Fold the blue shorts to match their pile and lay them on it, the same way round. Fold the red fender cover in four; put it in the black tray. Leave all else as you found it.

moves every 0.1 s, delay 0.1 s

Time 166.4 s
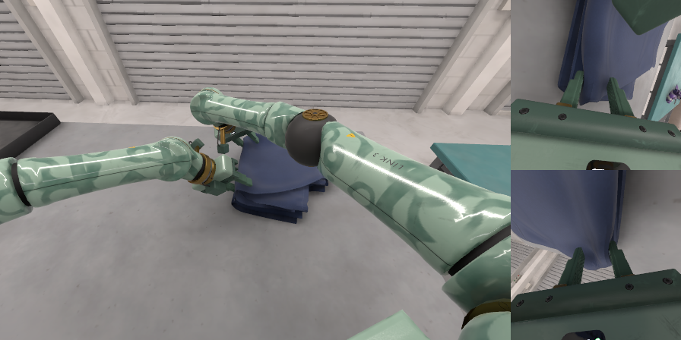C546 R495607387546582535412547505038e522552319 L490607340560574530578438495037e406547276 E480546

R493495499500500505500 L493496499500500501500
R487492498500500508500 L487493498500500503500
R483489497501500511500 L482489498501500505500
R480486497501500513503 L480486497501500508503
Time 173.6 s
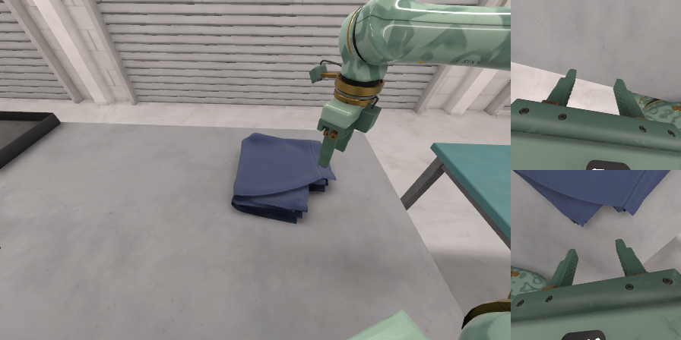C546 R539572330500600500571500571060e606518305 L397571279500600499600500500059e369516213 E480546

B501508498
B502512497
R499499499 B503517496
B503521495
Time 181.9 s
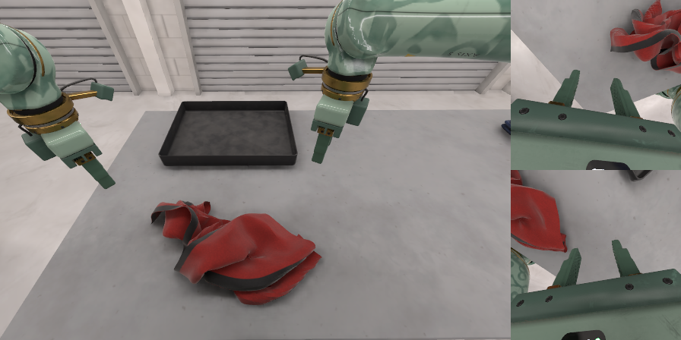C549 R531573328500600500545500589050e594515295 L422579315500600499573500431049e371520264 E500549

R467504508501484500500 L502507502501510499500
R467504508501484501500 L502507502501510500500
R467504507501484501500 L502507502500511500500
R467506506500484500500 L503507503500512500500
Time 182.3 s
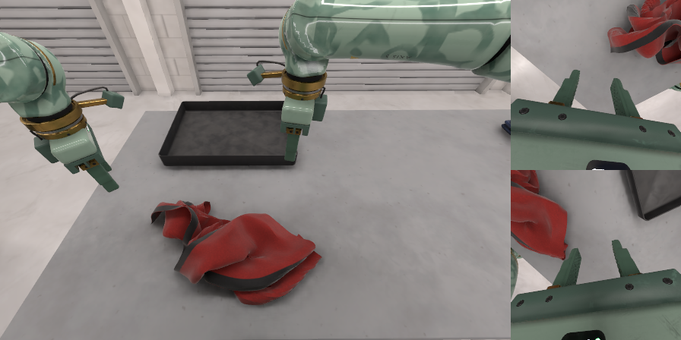C549 R516575332500600500521500598050e581518301 L423582316500600500561500421049e371522265 E500549

R467507505500484500500 L502507502500513500500
R467509504501484500500 L502507502500513500500
R467510503501483501500 L502507502500514500500
R467512501500484501500 L502507502500514500500
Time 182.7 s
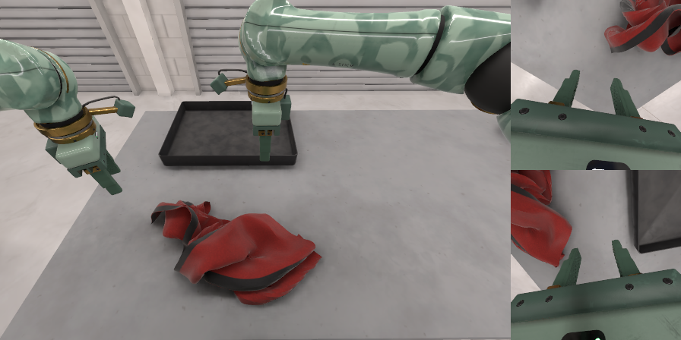C549 R501579334501600500497500600050e567523305 L424586317500600500545500411049e372524267 E500549

R467514500500484500500 L503508501500514500500
R467514500501484500500 L503508501500513499500
R469513500501485501500 L502507501500512499500
R473512499501487501500 L502506501500511500500
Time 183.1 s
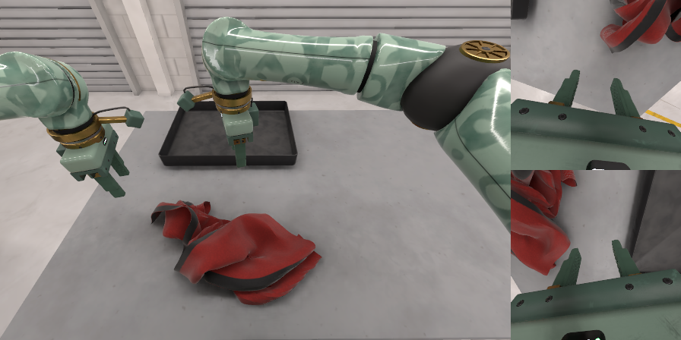C549 R487585335501600499472501596050e553530306 L425589318500600500525500403049e373526269 E500549

R479510498501490500500 L502504501501509500500
R486507499501493500500 L502503501501506500500
R492503499 L501501500500503500500
hold
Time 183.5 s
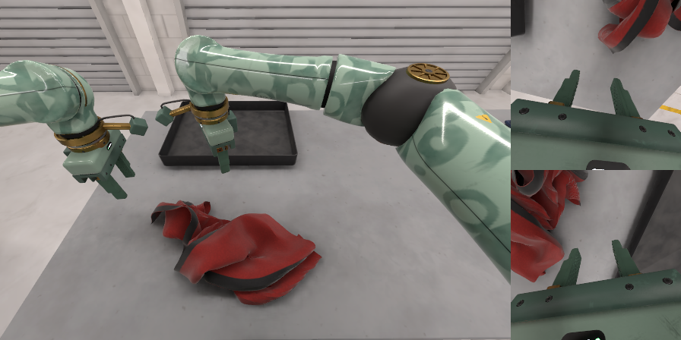C549 R477589335501600500457500590050e543535306 L425592319500600500511500401049e373528270 E500549

hold
R501499500500500500500
hold
B499500500
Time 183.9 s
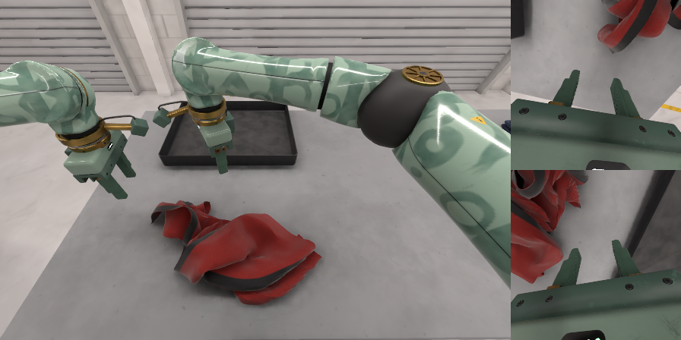C549 R476589335500600500456500590050e542535305 L426592319500600500510500401049e373528270 E500549

R500500499 B491500501
B476499501
B461498502
B453498503
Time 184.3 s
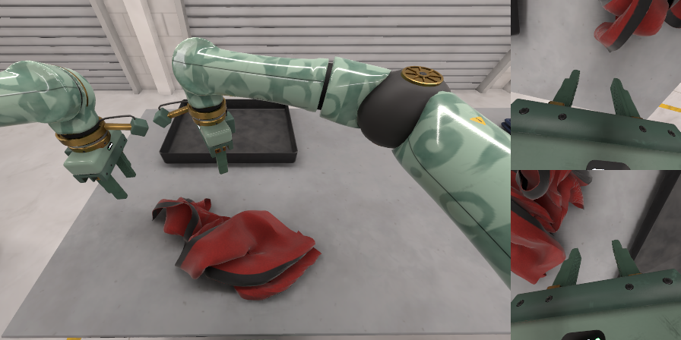C549 R477590334500600499456501590050e543535304 L426592318500600499511499401049e373528269 E500549

B453498503
B462498502
B476499501
hold
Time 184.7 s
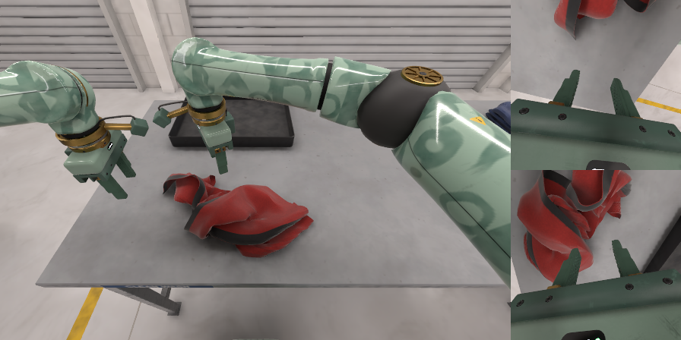C548 R476589335500600500456500590050e543535306 L426592319500600500511500401049e373528271 E500549

hold
hold
hold
hold
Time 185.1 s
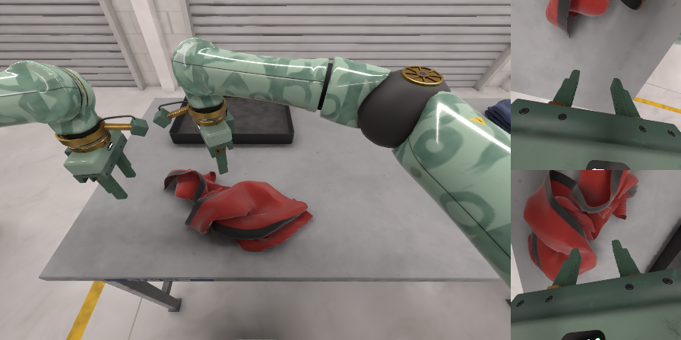C549 R477590334500600500456500590050e543535305 L426592318500600500511500401049e373528269 E500549

hold
hold
R505497499500501500510 L501500500501497498485
R511494498500502500500 L501499500502493496500
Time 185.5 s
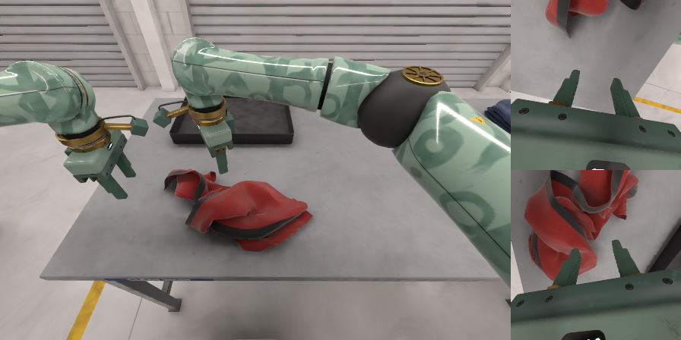C549 R477590334500600500456500590050e542535305 L426592319500600500511500401049e373528270 E500549

R518492498500504500500 L502500501503490494500
R522491498500505500500 L503501501504487493500
R524491497500505500500 L503502502505486492500
R525491496500505500500 L502502502505486492500
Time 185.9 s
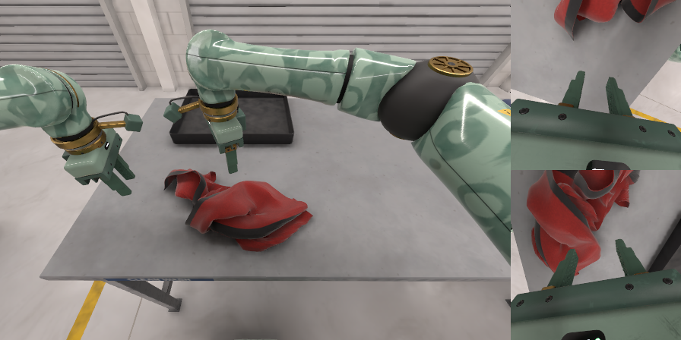C549 R483587334500600500461500592060e550532306 L426592319508600505525503403034e371530267 E500549

R525491496499505500500 L502502502504486492500
R526492497499505500500 L503502503504487492500
R527493497500505499500 L503503503504487492500
R528493496500505499500 L502503503505486492500
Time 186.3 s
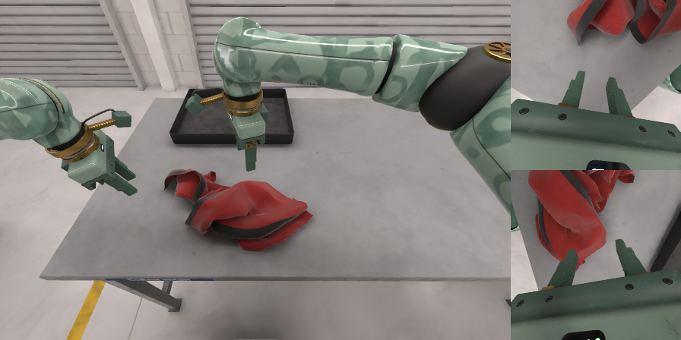C549 R494583333500600500468500595060e562529307 L427593321518597514545505411034e368533261 E500549

R528493495499505500500 L502504504505486492500
R528493495499504500500 L502504504504486491500
R529494495500504500500 L503504504504486491500
R529495494500505500500 L502504504505486492500
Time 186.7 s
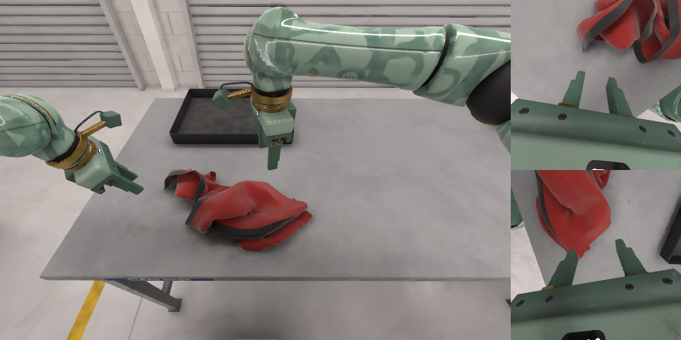C549 R507580331500600500475500597060e574526305 L428595323526593525564503423034e365536256 E500549

R530495494499505500500 L502503504505487493500
R531495494499505499500 L502504504506487494500
R532496493500505499500 L502505505507486495500
R532496493500505500500 L502506505508486495500
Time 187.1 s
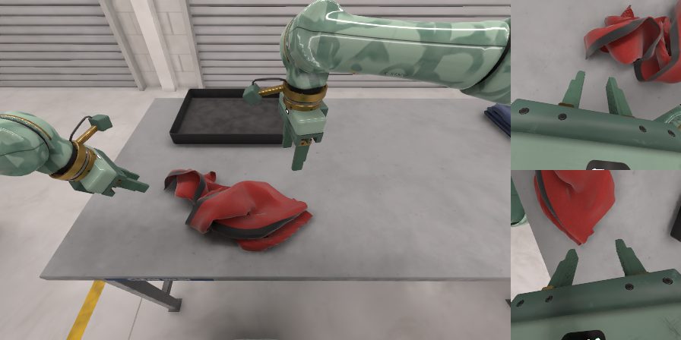C549 R520578329500600500483500598060e586524301 L429597325529588538578501438034e364538252 E500549

R533496493500505500500 L503506505509486496500
R534497492499505499500 L504507505508486496500
R535497492499505499500 L504508506508486496500
R535497493500505500500 L504508506508487496500
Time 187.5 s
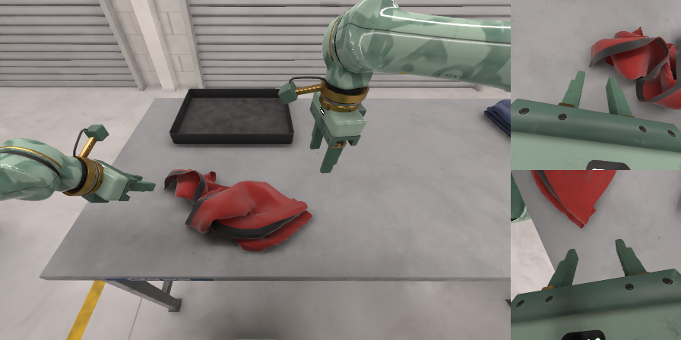C549 R534577326500600500490500600060e599524294 L430600327525581554590502456034e363541251 E500549

R533498493500504500500 L504507505508488496500
R530498493500504500500 L504507505507488497500e503506510
R523499494500503499500 L503505504506491498500e504505510
R517499496499502499500 L502504502504494498500e503503507
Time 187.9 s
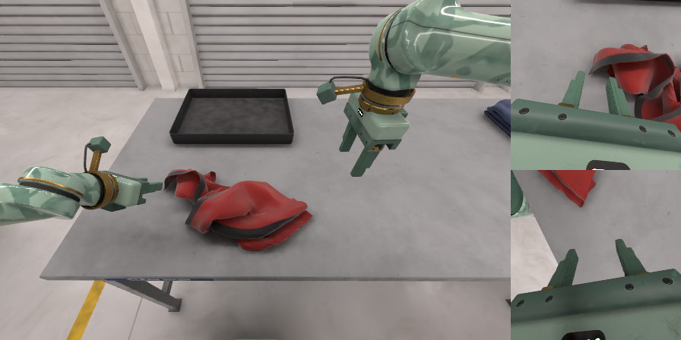C549 R549576323499600500497500600060e611524286 L432604330517573567597501474034e365544255 E500549

R509499498 L501502501502497499500
R503499499500501500500
hold
hold
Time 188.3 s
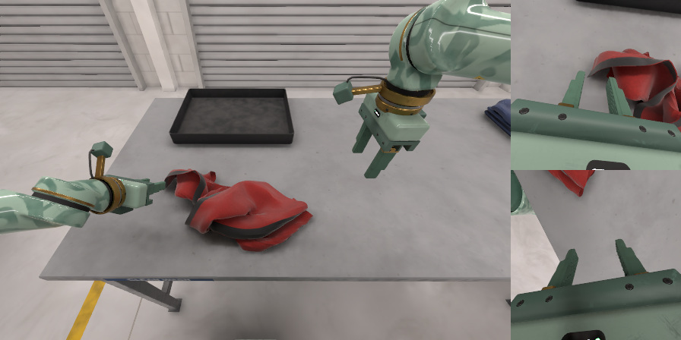C549 R553575322500600500499500600060e614524283 L432605330515570570598500480034e365544257 E500549

hold
hold
R499500500
hold
hold
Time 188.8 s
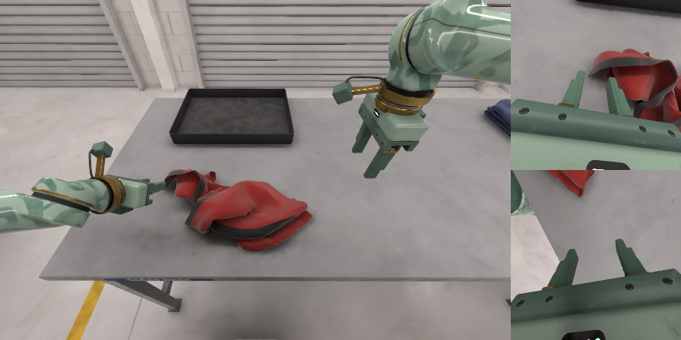C549 R553575322500600500500500600060e614524283 L432605331515570570598500479034e365544257 E500549

hold
L500502502
L500506506500499500500
R500500500 L500510509
L501512511
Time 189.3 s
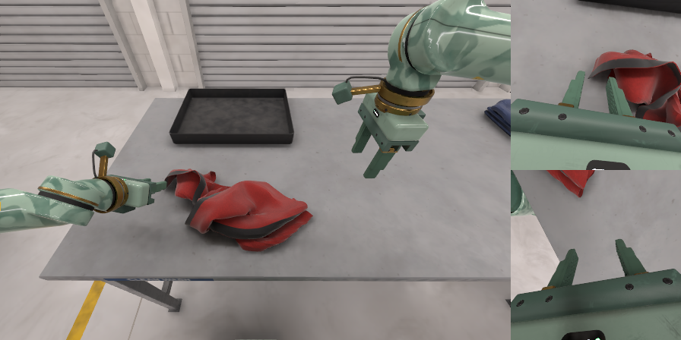C549 R553575322500600500500500600060e614524283 L432607332514570570598500480034e366545258 E500549

L501512512
L502511512501500500500
L502511511
L502510509
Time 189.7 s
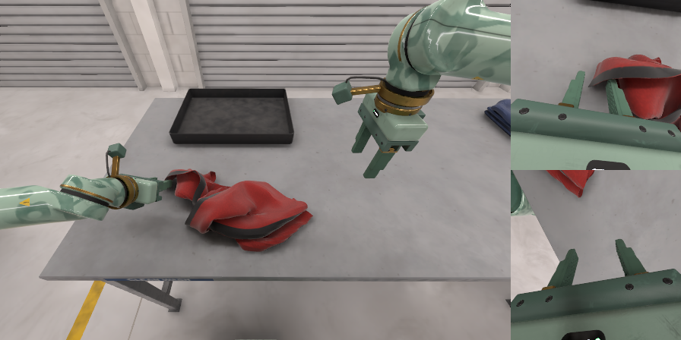C549 R553576322500600500500500600060e614524283 L433612338514569571598500480034e368547263 E500549

L502507507
L502505505
L500502503
L500500501
